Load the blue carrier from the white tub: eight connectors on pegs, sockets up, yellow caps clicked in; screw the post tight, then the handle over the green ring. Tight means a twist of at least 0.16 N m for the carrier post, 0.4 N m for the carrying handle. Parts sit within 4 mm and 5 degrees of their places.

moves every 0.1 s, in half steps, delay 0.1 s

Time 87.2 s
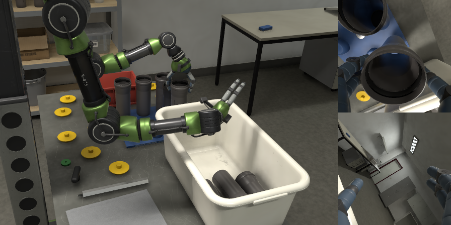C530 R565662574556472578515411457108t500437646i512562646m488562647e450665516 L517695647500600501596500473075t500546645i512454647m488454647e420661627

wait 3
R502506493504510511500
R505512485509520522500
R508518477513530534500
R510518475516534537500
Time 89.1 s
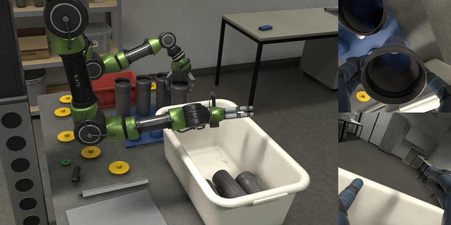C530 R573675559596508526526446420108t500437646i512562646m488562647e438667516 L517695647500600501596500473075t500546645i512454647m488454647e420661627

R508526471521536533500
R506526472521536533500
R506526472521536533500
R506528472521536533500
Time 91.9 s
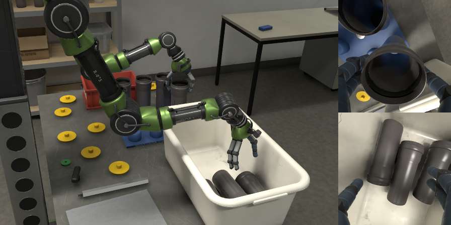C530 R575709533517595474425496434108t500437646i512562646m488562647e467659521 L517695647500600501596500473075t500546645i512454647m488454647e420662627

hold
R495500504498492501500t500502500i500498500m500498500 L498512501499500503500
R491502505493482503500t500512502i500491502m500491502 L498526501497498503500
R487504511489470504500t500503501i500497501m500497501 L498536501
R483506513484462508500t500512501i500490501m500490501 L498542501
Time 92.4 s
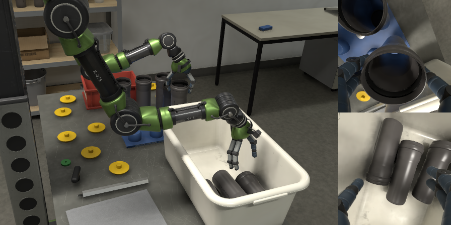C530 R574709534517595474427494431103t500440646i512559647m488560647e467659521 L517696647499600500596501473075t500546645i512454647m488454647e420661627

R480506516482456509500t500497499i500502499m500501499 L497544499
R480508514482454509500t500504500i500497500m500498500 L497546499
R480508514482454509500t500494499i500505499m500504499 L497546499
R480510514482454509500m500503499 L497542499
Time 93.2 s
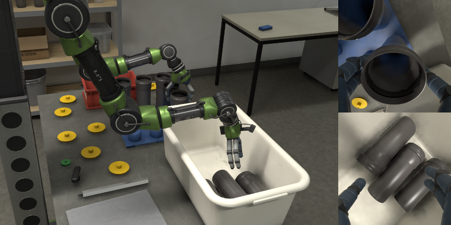C530 R569712538523591466469473409100t500441646i512558647m488558647e466659522 L517709647499600499597501474075t500546645i512454647m488454647e419662627

R481510512483452511500
R479510512483452511500
R479510512485452510500
R481510512485452510500
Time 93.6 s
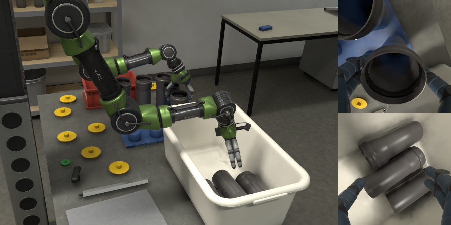C530 R567714540527589463495463407100t500441646i512558647m488558646e466659523 L517709647499600499597501474075t500546645i512454647m488454647e419662627

R481510512485452510500
R481510512485454510500
R481508512485454510500
R480508510485452510500
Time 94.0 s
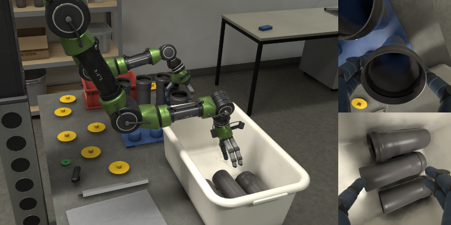C530 R564716542533587464525455414100t500441646i512558647m488558646e466659524 L517709647499600499597501474075t500546645i512454647m488454647e419662627

R480508510485452510500
R480510510485452510500
R480510510485452512500
R480510510485452512500
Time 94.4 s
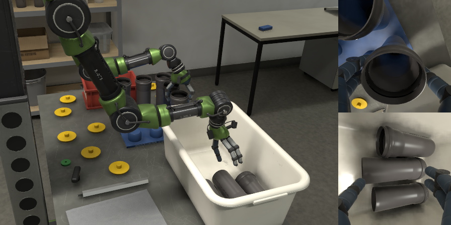C530 R561717544537586466546451426100t500441646i512558647m488558646e465659525 L517709647499600499597501474075t500546645i512454647m488454647e419662627

R480508510485452512500
R480508510485452510500
R480508510485452510500
R480510510485452512500
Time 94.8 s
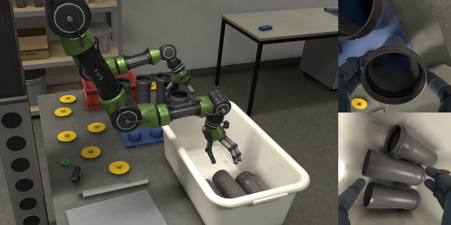C530 R559719545541586469566449445100t500441646i512558647m488558646e465659526 L517709647499600499597501474075t500546645i512454647m488454647e419662627

R480510510485452512500
R482510509485452512500
R482510509485452512500
R482510509486452514500
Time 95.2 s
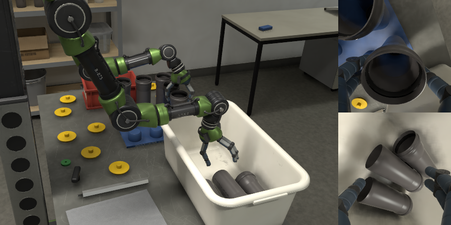C530 R556720547543586473581450469100t500441646i512558647m488558646e465659527 L517709647499600499597501474075t500546645i512454647m488454647e419662627

R483512511486452514500
R485514510486452514500
R487518509485452512500
R490522508485454512500
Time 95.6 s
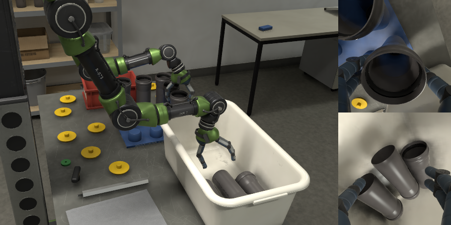C530 R553723549543587478589455496100t500441646i512558647m488558646e465659528 L517709647499600499597501474075t500546645i512454647m488454647e419662627

R496534506485454512500
R501544504488454513500
R514560497489462511500
R523572493492474507500
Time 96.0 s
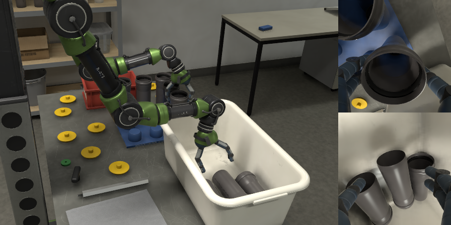C530 R553729550542589483589463526100t500441646i512558647m488558646e467657531 L517709647499600499597501474075t500546645i512454647m488454647e419662627

R526572490495486504500
R526564490
R522552490
R518542491
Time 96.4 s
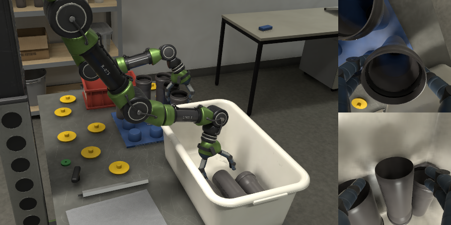C530 R557739549541590484588466535100t500441646i512558647m488558646e474654533 L517709647499600499597501474075t500546645i512454647m488454647e419662627

R510526494
hold
hold
hold
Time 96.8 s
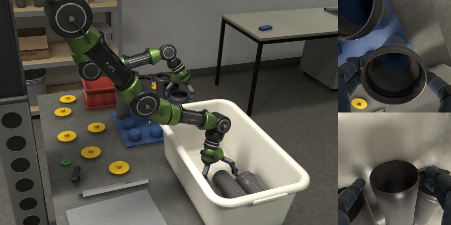C530 R559745548541590484587466535100t500441646i512558647m488558646e480650534 L517709647499600499597501474075t500546645i512454647m488454647e418662627

R497498499
hold
Rt500507500i500492500m500491500 Lt500485499i500512499m500513499
Rt500511500i500488500m500487500 Lt500501500i500500501m500500501
Rt500511500i500488500m500487500 L500496500t500501500i500499500m500499500
Rt500511500i500488500m500488500 Lt500502500i500497500m500497500
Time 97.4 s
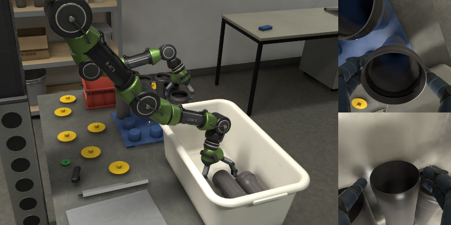C530 R559745548541590484587466535084t500448646i512550647m488549646e480650534 L517709647499600499597501474078t500548645i512452647m488453647e419662627

Rt500511500i500488500m500488500 L498486501t500503500i500497500m500497500
Rt500511500i500488500m500488500 L497472499t500508500i500492500m500492500
Rt500500499i500499500m500499500 L497454499t500512500i500490500m500489500
Rt500510499i500493500m500493500 L497438499t500509500m500492499
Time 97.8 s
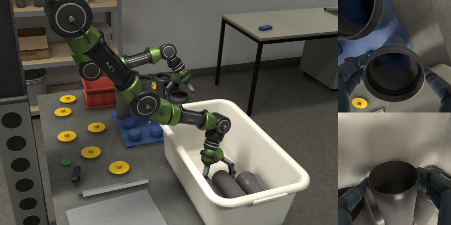C530 R559745548541590484587466535070t500455646i512542647m488542647e480650534 L517708648499600499597501474085t500551645i512449647m488449647e419662627

Rt500522496i500485498m500484498 L497432499
Rt500530494i500479497m500478497 L498434501
R500488500i500479496m500478496 L500448500
R498468501t500529494i500476496m500475496
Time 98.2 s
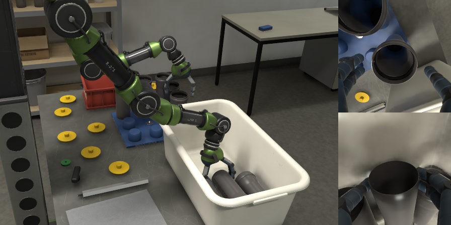C530 R559745548541590484587466535068t500457645i512541647m488542647e480650534 L517698647499600499597501474102t500560645i512441647m488441646e420662627

R497450499
R496440500
R497446499
R497464499
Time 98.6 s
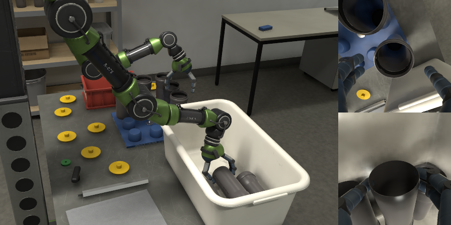C530 R559739548541590484587466535067t500457645i512541647m488542647e476652533 L518695648499600499597501474102t500560645i512441647m488441646e421661627

hold
hold
R497496499
L497498499
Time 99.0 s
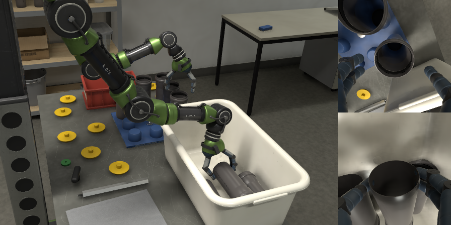C530 R559735548541590484588466535067t500457645i512541647m488542647e475653532 L517695647499600499597501474102t500560645i512441647m488441646e421661627

hold
R496496500 L499496498498502501500t500502500i500498499m500498500
R493486503494494496500 L513488489493504503500
R488472507486488492500 L531476480485508506500i500498500
R482456513480480486500 L552458463476514509500
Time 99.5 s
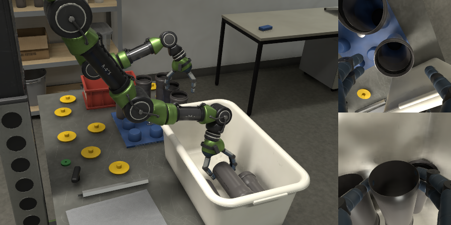C530 R559734548541590484587466535067t500457645i512541647m488542647e474654532 L518694647498600498596501473104t500561645i512440646m488440646e422661628

R479444517474472482500 L567442453468518512500
R478436521473468480500 L575428443465522514500
R479434523471464479500 L575418439461522515500
R480434527472462478500 L572410436459522516500
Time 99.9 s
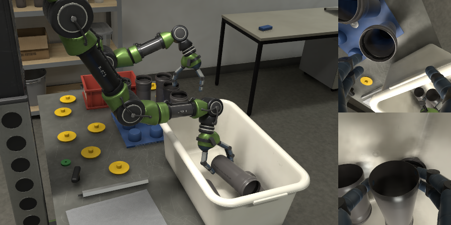C530 R556725551552583480577464553067t500457645i512541647m488542647e463659532 L529685639490598482593503463106t500562645i512439647m488440646e440651632

R482434526472460478500 L567404434459522516500
R483434528475460480500 L560398432459524516500
R482432526475460480500 L554392430461524515500
R482432526476458481500 L545388427462524517500
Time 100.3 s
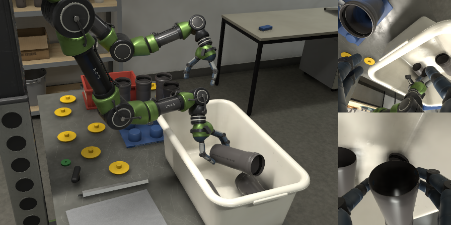C530 R554716555564574481562465571067t500457645i512541647m488542647e456661532 L538673629479591465588502453106t500562645i512439647m488440646e453641635

R480430527476458481500 L536386426462524517500
R480430525474458482500 L524388422462524517500
R477428524474458482500 L513394422463524516500
R474428523475458484500 L503410430469522514500
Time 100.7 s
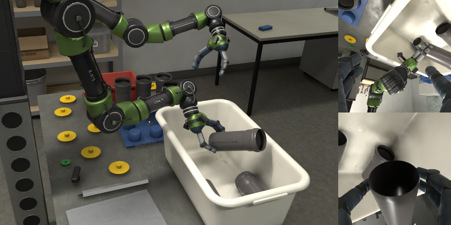C530 R552705559574566488540471587067t500457645i512541647m488542647e448664529 L545655618465579450581499441106t500562645i512439647m488440646e467624636

R472428522476458483500 L496430444476518511500
R469430519476458483500 L494456462
R464432518475456484500 L495476481
R458440518475456484500 L495490493496502501500
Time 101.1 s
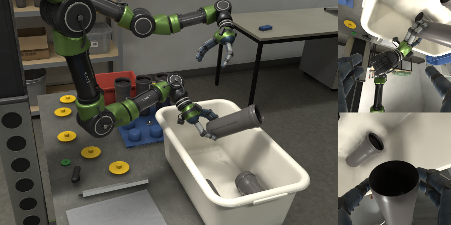C530 R548694563581558498516481597067t500457645i512541647m488542647e441666524 L545642608454569444574495433106t500562645i512439647m488440646e473614634

R451448517475458484500
R446460515475458484500
R440470512475458484500
R435480510475458484500
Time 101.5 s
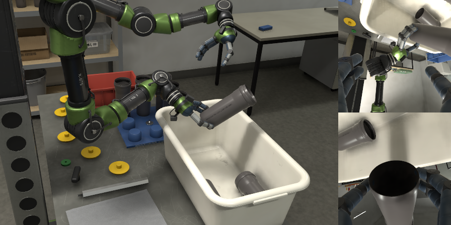C530 R541685566585552510492495600067t500457645i512541647m488542647e432667517 L545641607453568443574494433106t500562645i512439647m488440646e473613634

R432486511476458483500
R429488517476458483500
R431488522476456483500
R435486527476458483500
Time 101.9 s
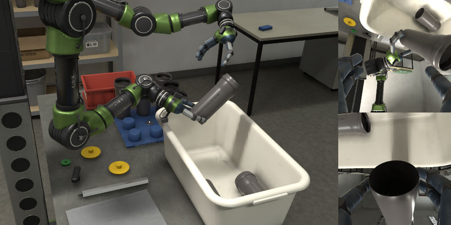C530 R531682568585547523469510595067t500457645i512541647m488542647e423666506 L545641607453568443574494433106t500562645i512439647m488440646e473613634

R441482529479458484500
R451482529482464486500
R463482525485472489500
R475488518490482491500
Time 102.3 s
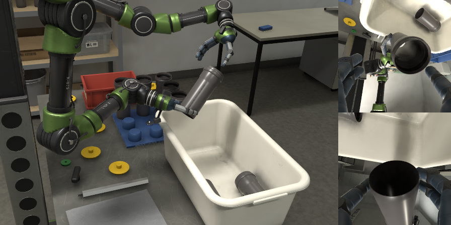C530 R521680574582544538449526582067t500457645i512541647m488542647e417664496 L545641607453568443574494433106t500562645i512439647m488440646e474613634

hold
hold
hold
R497498499502500499500
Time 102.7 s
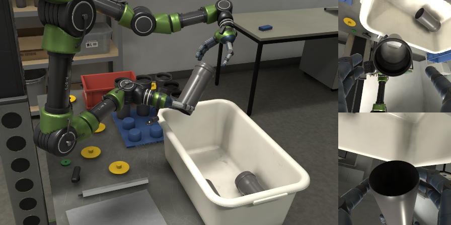C530 R519679576581543541445530578067t500457645i512541647m488542647e416664495 L545641607453568443574494433106t500562645i512439647m488440646e474613634

hold
hold
L486512491499498498500t500497500i500501500m500502500
L471526481t500492501i500505501m500506501
L463540471t500497500i500501500m500502500
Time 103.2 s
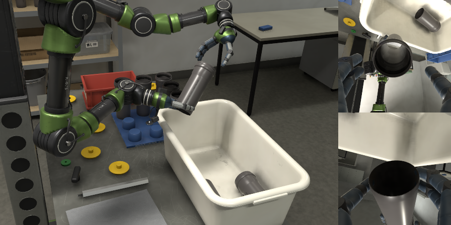C530 R519679575581542541445530578067t500457645i512541647m488542647e416664494 L544643606454568443574494433102t500559645i512440647m488441646e472616633

L461544466t500500501i500502500
L465542464t500503500
L470538467t500502500
L478526476
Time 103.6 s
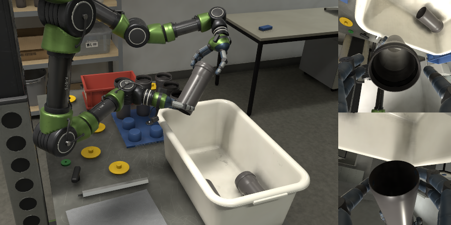C530 R519679575581542541445530578067t500457645i512541647m488542647e416664494 L539649601454568443574494433100t500559646i512442647m488442647e468624631

hold
hold
hold
hold
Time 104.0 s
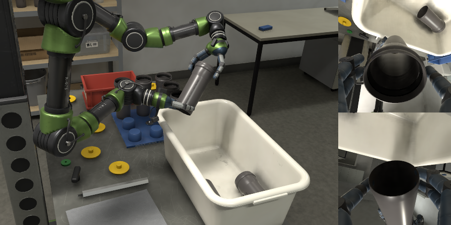C530 R519679575581542541445530578067t500457645i512541647m488542647e416664494 L538652599454568443574494433101t500559646i512442647m488442646e465628629

Lt500496500i500503500m500505500
Lt500488500i500511500m500512500
Li500511500m500512500
Lt500488500i500511500m500512500
Lt500488500i500511500m500512500
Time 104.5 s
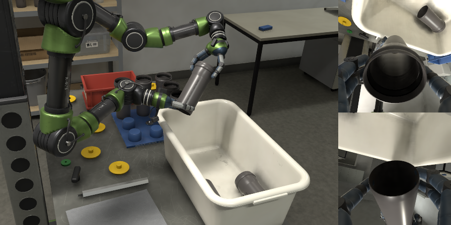C530 R519679575581542541445530578067t500457645i512541647m488542647e416664494 L537652599454568443574494433080t500549646i512452647m488453646e465628629

Lt500501500i500506500m500500501
Lt500490500i500507500m500508500
Lt500479498i500514499m500516499
Lt500469495i500521498m500524497
Li500522498
Lt500470494i500524497m500525496
Lt500471495
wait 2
Rt500515499i500488499m500487499
R496498500t500501500i500500501m500500501
Rt500498500i500501500m500501500
R492496497t500497500i500503500m500502500
R476486488t500497500i500503500m500503500
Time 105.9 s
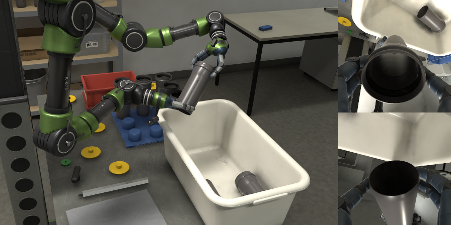C530 R519679575581542541445530578071t500455645i512543647m488544647e416664494 L537652599454568443574494433075t500546645i512454647m488454647e465628629

R455476479t500493500i500508500m500508500 L495498504501498497500
R433464466t500485500i500515499m500515499 L485500523503496497500
R421456457504502500500t500485500i500516499m500516499 L474498549506492493500
R440456455515510499500 L454496580509488490500
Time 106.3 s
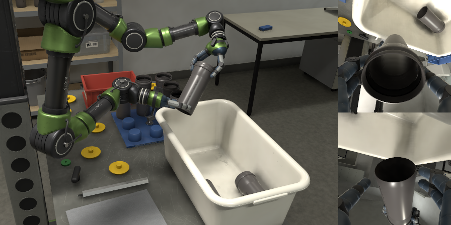C530 R513676573581542541445530578086t500448645i512550647m488551647e415662489 L537652600455569443575493434075t500546645i512454647m488454647e464629630

R470462460528518496500t500495500i500506500m500505500 L434494602513486489500
R507474469536524493500 L417492613513484489500
R535486480541526491500 L405490616513482491500
R554496485541528491500 L397490610513482491500
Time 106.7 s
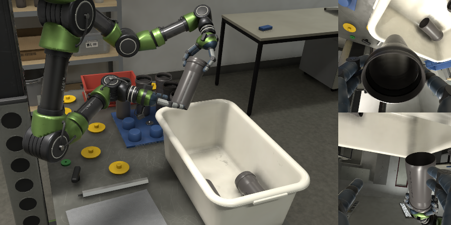C530 R508669566585535539453519586108t500437645i512562647m488562647e413660483 L527651616465575444580493440075t500546645i512454647m488454647e453641636

R564500488543528490500 L391492606514482492500
R568504489543528490500 L389504601514482492500
R573504489543528490500 L387520597516482492500
R575508488543528490500 L389540590518482491500
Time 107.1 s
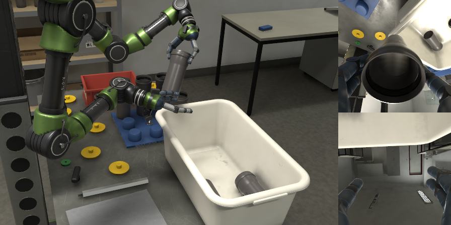C530 R518669564592521532467499594108t500437645i512562647m488562647e414663491 L511651633475581447585493448075t500546645i512454647m488454647e439650641

R575508488544528492500 L390556581521482492500
R575510488544528492500 L390570570524482491500
R572510487543528490500 L389580558527484492500
R569512484543528490500 L389588545531486490500
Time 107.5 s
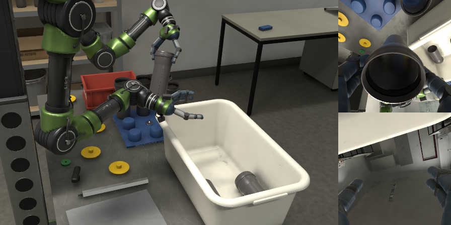C530 R531670562597510522481477595108t500437645i512562647m488562647e418666502 L494660646485588455590493457075t500546645i512454647m488454647e422659639

R565514479543528490500 L390594532535488491500
R560518477543528490500 L391598523539492489500
R555522475543528488500 L392600514541494491500
R550524474543528488500 L394600509543496490500
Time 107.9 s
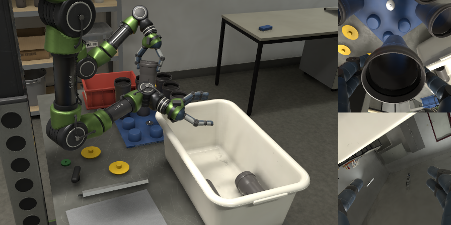C530 R541673559600500508493456589108t500437645i512562647m488562647e424667509 L477676652493596471592495462075t500546645i512454647m488454646e402666627

R548526473541530489500 L396596503543496490500
R545524472541530491500 L408582501538496492500
R542522471541530491500 L423564500532498494500
R538520470541530491500 L451540500520498497500
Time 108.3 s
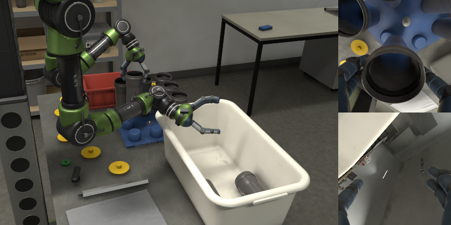C530 R549677554599494491503437577108t500437645i512562647m488562647e431667516 L461691654499600493593498463075t500546645i512454647m488454646e382666611

R533520468541532489500
R526522468539532489500
R521524466539532489500
R514526465539532489500
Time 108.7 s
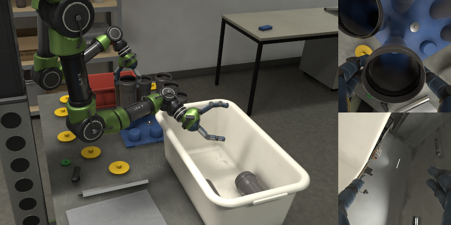C530 R555680549596492473510421560108t500437645i512562647m488562647e437666521 L457695654500600499593500464075t500546645i512454647m488454646e378666607

R508526465537530490500 L497498499
R503520475527522492500
R499512485
hold
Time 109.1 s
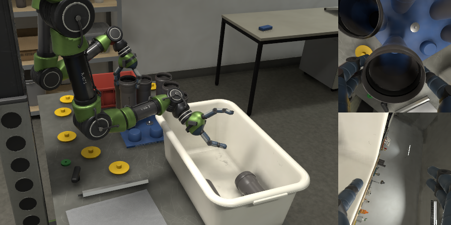C530 R556684544590493458514411544108t500437645i512562647m488562647e440666523 L457695654500600499593500464075t500546645i512454647m488454646e378666607

R499500496502502499500
hold
hold
hold
hold
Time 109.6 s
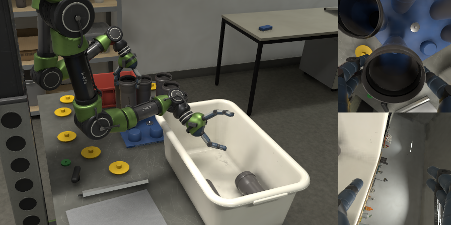C530 R556684543589493456514410541108t500437645i512562647m488562647e440666523 L457695654500600499593500464075t500546645i512454647m488454646e378666607

hold
L499500498
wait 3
R499510487513510495500 L499498498
R500520478524520491500
R501528470534530489500
R500532468536534488500
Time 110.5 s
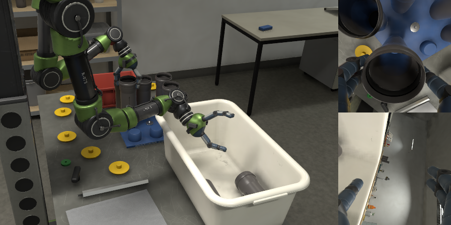C530 R556686541586494450513407534108t500437645i512562647m488562647e442666524 L457695654500600499593500464075t500546645i512454647m488454646e378666607

R500532468536536488500
R499532468535536486500
R499530468535536486500
R499528470534536489500
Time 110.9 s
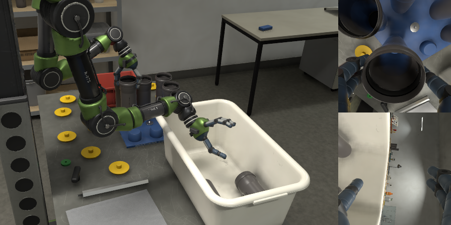C530 R556691537576499435512402515108t500437645i512562647m488562647e445665526 L457695654500600499593500464075t500546645i512454647m488454646e378666607

R500526472534538489500
R501524474534538489500
R503522475534540489500
R504522477533540492500
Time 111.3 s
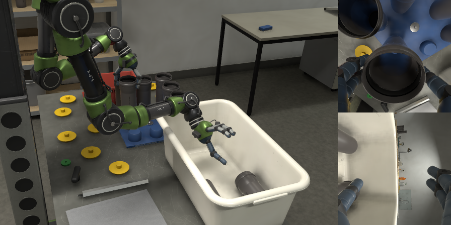C530 R556697531560509420505400492108t500437645i512562647m488562647e452663529 L457695654500600499593500464075t500546645i512454647m488454646e378666607

R504520477533540492500
R503520480532540490500
R503518480532540490500
R505518479531540490500
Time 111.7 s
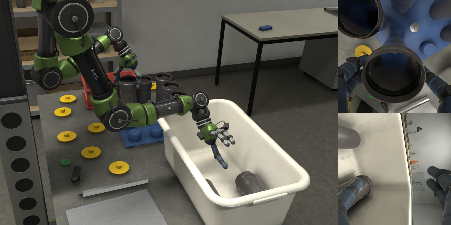C530 R557700528542522412496404474108t500437645i512562647m488562647e458661530 L457695654500600499593500464075t500546645i512454647m488454646e378666607

R505518481531542490500
R505518481531542490500
R504516483531542490500
R504516483529542491500
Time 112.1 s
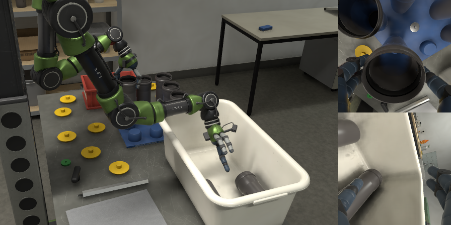C530 R557703525525534409485409462108t500437645i512562647m488562647e463659531 L457695654500600499593500464075t500546645i512454647m488454646e378666607

R504516483529542491500
R504516483529542493500
R504516483529544493500
R505516485528544494500
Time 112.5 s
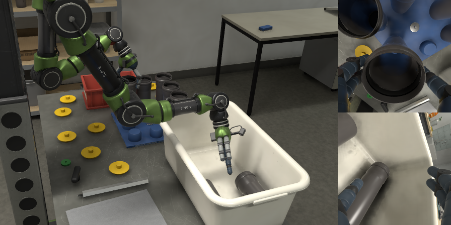C530 R558707523506547412470417453108t500437645i512562647m488562647e469656531 L457695654500600499593500464075t500546645i512454647m488454646e378666607

R507516484527544492500
R505516485527544492500
R505516485527544492500
R503516486527544492500
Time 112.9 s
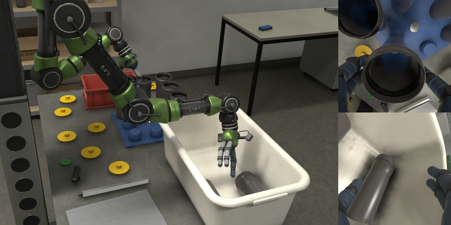C530 R558710521488560421455425451108t500437645i512562647m488562647e475654529 L457695654500600499593500464075t500546645i512454647m488454646e378666607

R504516488525544493500
R504516488523544493500
R505514490522538496500
R503512490518530495500
